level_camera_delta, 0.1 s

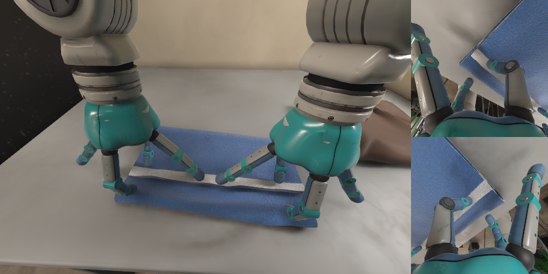R 115 209 108, -3 99 -15, -13 -15 -98, 38, tips 0 -26 123, 92 0 112, 0 26 123, -94 0 111. L -105 207 138, -2 99 -16, 15 16 98, 39, tips 0 26 123, 96 0 108, 0 -26 123, -96 0 108. Base. Head 0 43. Camera 1046, 0 68 73, 100 0 0

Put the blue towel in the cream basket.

R498499483495500500499t500500500i505500496m500501500r497500497 L497499484495500501499t500500500i500500500m500500500 B500500500
